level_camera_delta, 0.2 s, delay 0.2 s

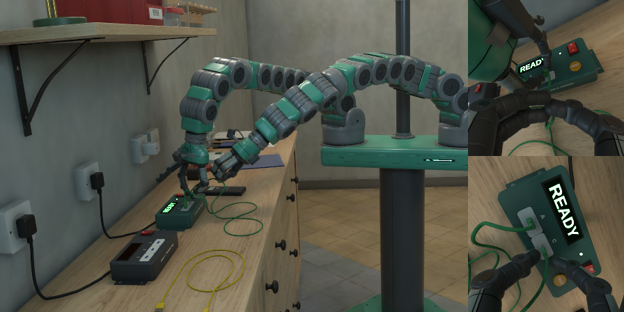R -157 404 1367, -20 98 3, -83 -19 52, 57, tips 0 -15 145, 12 104 127, -12 13 146. L -79 372 1372, -78 62 -7, 30 47 83, 0, tips 0 7 130, 12 -3 130, -12 -2 132. Camera 1279, -2 22 98, 100 8 0

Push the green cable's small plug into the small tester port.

R501498500500500500499t500501500i500500500m500500500 L500500500t500497498i500501500m500504498
